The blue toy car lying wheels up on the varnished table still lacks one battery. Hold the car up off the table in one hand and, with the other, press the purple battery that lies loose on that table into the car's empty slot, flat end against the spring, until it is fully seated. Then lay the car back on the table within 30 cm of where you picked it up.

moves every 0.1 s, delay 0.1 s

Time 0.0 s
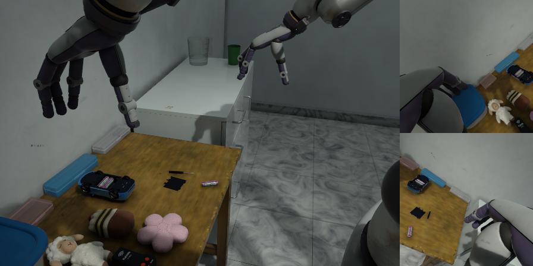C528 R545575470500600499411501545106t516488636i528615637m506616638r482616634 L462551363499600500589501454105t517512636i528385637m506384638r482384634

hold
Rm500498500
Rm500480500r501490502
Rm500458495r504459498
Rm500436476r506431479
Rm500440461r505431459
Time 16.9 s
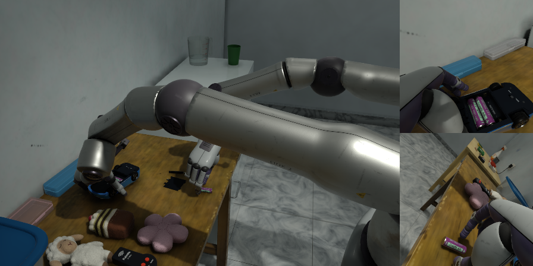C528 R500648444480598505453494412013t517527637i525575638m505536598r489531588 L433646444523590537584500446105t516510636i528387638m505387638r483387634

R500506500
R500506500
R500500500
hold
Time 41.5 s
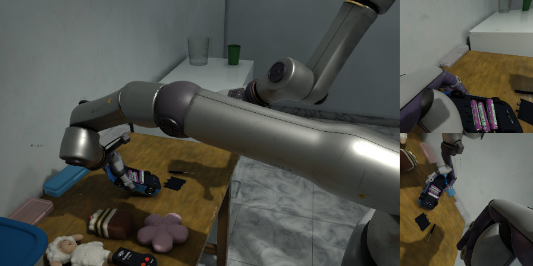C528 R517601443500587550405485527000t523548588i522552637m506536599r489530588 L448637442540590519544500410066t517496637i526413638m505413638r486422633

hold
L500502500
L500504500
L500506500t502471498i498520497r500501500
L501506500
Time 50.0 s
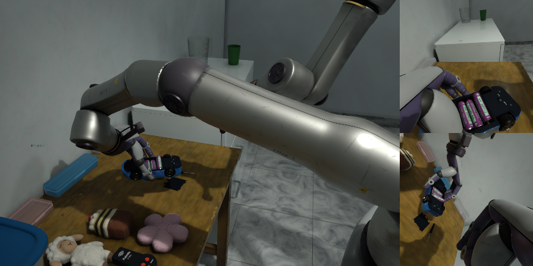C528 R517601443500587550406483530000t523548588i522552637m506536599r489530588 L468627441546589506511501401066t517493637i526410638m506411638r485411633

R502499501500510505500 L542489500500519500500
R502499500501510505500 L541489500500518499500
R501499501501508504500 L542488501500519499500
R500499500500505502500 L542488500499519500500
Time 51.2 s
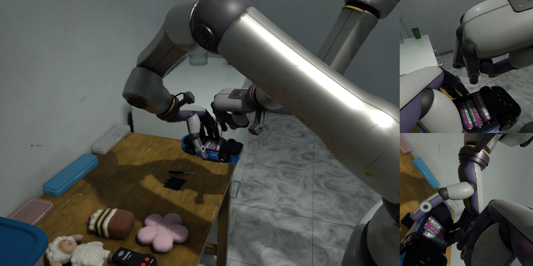C528 R518600443502587550416474548000t523548588i522552637m505536599r489530588 L507610438543589483461501408066t517493637i526410638m505411638r485411633

hold
R499503500
R498509498
R498511498
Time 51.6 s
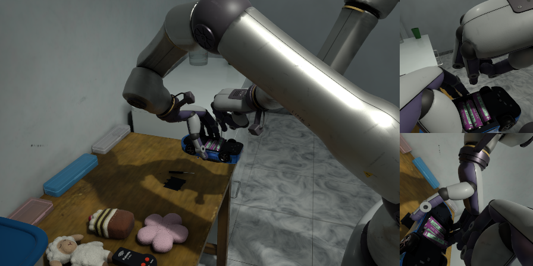C528 R518601443502587550416474548000t523548588i522552637m506536599r489530588 L507610438543589483461501408066t516493637i526410638m506411638r485411634

R499508498
R499506498
R499504496
R498502495
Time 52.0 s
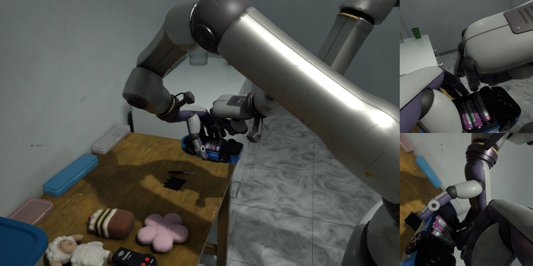C528 R517604442502587550416474548000t523548588i522552637m506536599r489530588 L507610438543589483461501408066t516493637i526410638m506411638r485411634

R498502495
Lt503468496i499517498
L500499501
Ri500499500
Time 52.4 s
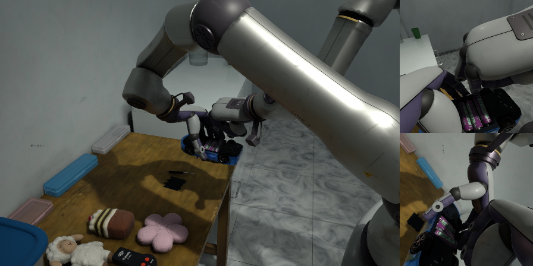C528 R517605441502586550416474548000t523548588i522552637m505536599r489530588 L507610437543589483461501408066t514494637i526411638m505411638r485411634

hold
hold
R499501497
R499501496 Lt505467496m500510498
R499501496
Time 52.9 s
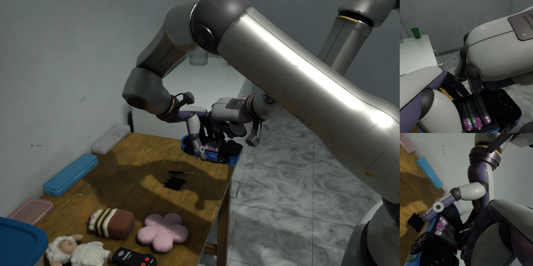C528 R516605441502586550416474548000t523548588i522552637m505536599r489530588 L507610438543589483461501408066t515494637i526412638m506411638r485411634

R499502496
hold
hold
hold
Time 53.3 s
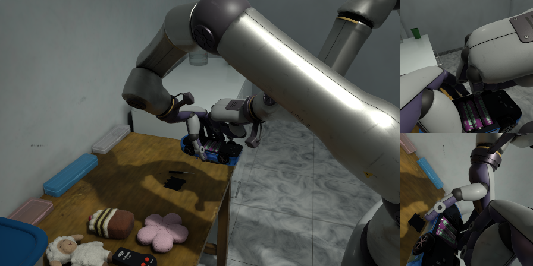C528 R516605440502586550416474548000t523548588i522552637m505536599r489530588 L507610437543589483461501408066t515494637i526412638m506412638r485412634

R499502498
R499503498i500499499
R499504497
R499504497i500498499
R499504497i500502501
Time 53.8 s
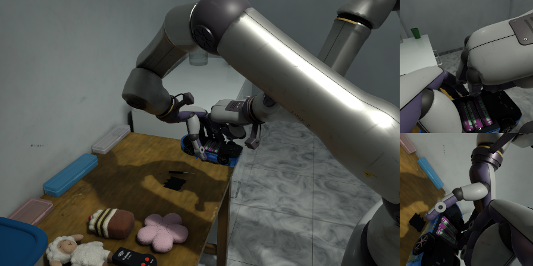C528 R516606440502586550416474548000t523548588i522552637m505536599r489530588 L507610437543589483461501408066t515495637i526412638m506412638r485412634

R499504498i500498500 Lt507466496i499515498m500509498r500503500
Ri500501501
Ri500498499
hold
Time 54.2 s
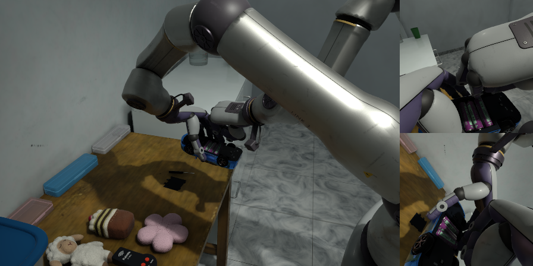C528 R516607440502586550416474548000t523548588i522551637m506536599r489530588 L507611437542589483461501408066t515495637i526412638m506412638r485413634

Ri500499500
hold
R501501499
R501500502
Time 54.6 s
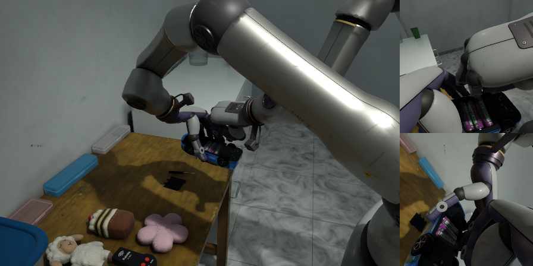C528 R516607440502586550416474548000t523548588i522551637m505536599r489530588 L507611437542589483461501408066t516495637i526412638m505412638r485413634

R501498503
R502498503 L500497501500500500500
R502497503i500501500 L500498501
R501497502
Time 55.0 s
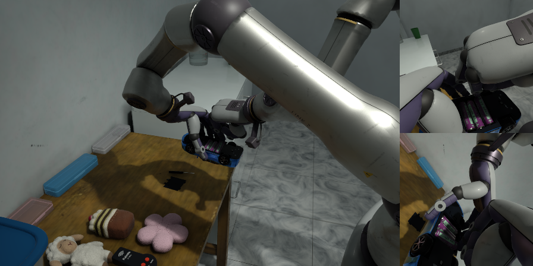C528 R517606441502587550416474548000t523548588i522551637m505536599r489530588 L507610438542589483460501408066t518494637i526411638m506412638r485413634

R500498501
hold
Ri500501500
hold
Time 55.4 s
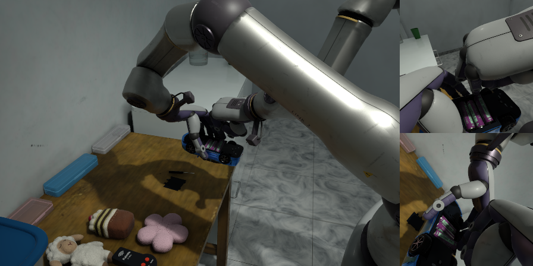C528 R517605442502587550416474548000t523548588i522551637m506536599r489530588 L507610438542589483461501408066t519494637i526411638m505412638r485413634

Lt502467496i499517497r499503500
R500498500
R500497500
R500497499 Lt501467496i499517498r499503499
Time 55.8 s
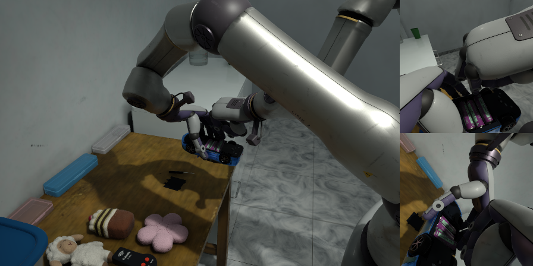C528 R517605442502587550416474548000t523548588i522552637m506536599r489530588 L507610438542589483461501408066t519494637i526411638m505412638r485413634

R499499498
R499501497
R499502496
R498502495
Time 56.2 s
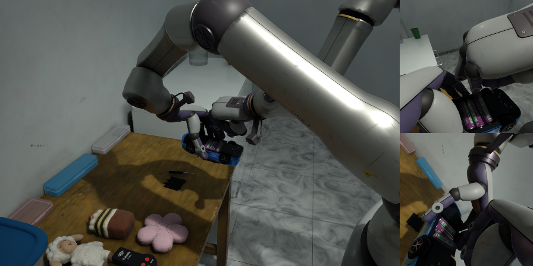C528 R517604441502587550416474548000t523548588i522552637m505536599r489530588 L507610438542589483461501408066t518494637i526411638m506411638r485413634

R498503495
R498504497 Lt500467496i499517498r499502500
R499504499
R499504500i500499500
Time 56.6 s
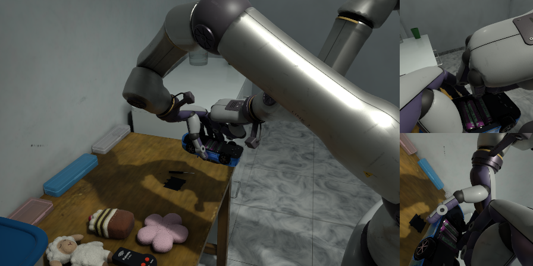C528 R516605439502587550416474548000t523548588i522552637m505536599r489530588 L507610438542589483461501408066t517494637i526411638m505411638r485413634

R500504500
hold
hold
hold
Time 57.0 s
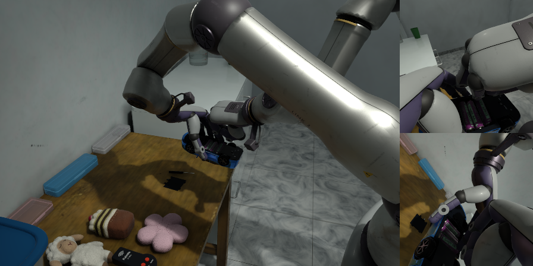C528 R516606439502587550416474548000t523548588i522551637m505536599r489530588 L507610438542589483461501408066t516494637i526411638m506411638r485412634

R501498501i500501500
R502494503 Lt504467496i499517497r499503500
R503494506
R503497508
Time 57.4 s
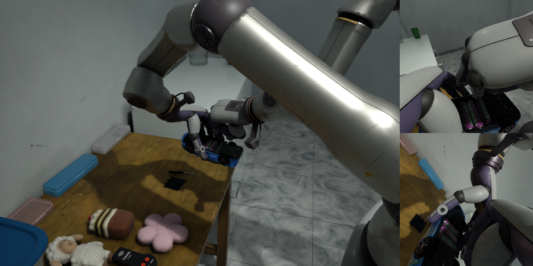C528 R516605439502587550416474548000t523548588i522552637m506536599r489530588 L507610438542589483461501408066t516493637i526411638m505411638r485412634

R502501508
R501503506
R501504503
R500503500
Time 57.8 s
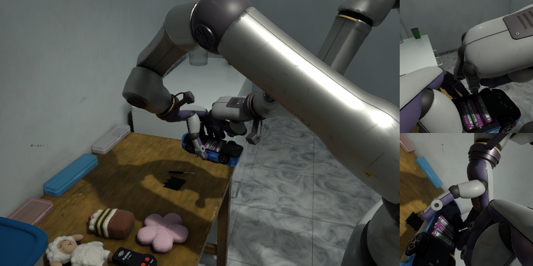C528 R517605443502587550416474548000t523548588i522552637m505536599r489530588 L507610438542589483461501408066t517494637i526411638m506411638r485412634

R499503497
R498502494
R498502494
R498503494
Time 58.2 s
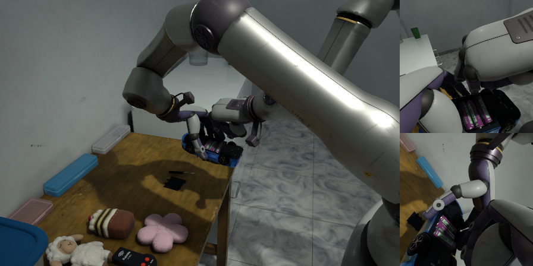C528 R516606441502587550416474548000t523548588i522552637m506536599r489530588 L507610438542589483461501408066t517494637i526411638m505411638r485412634

R498502496
hold
Li500517498r499503499
hold
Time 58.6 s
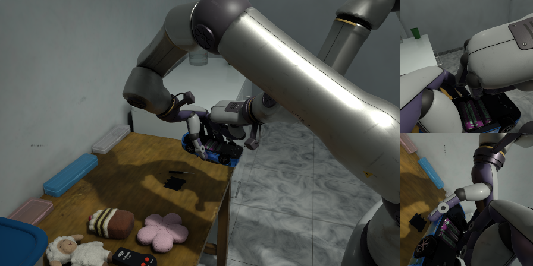C528 R516606440502587550416474548000t523548588i522552637m505536599r489530588 L507610438542589483461501408066t517494637i526411638m505411638r485412634

hold
R499501497
R498502494
R498503495 Lt502467496i500517498r499503500
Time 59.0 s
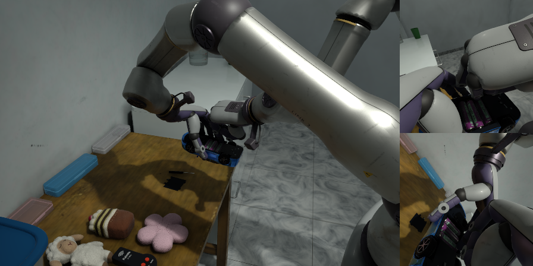C528 R516606440502587550416474548000t523548588i522552637m505536599r489530588 L507610438542589483461501408066t517493637i526411638m506411638r485412633

R499503498i500499500
R499498497
R498494494
R497495490
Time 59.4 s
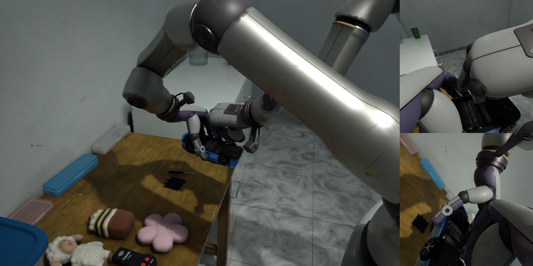C528 R515607438502587550416474548000t523548588i522552637m506536599r489530588 L507610438542589483461501408066t516493637i526411638m505411638r485412634

R496499488
R497504491 Li500517498r499503500
R498507497 Li500517498r499503500
R499505499 Li500517498r499503500
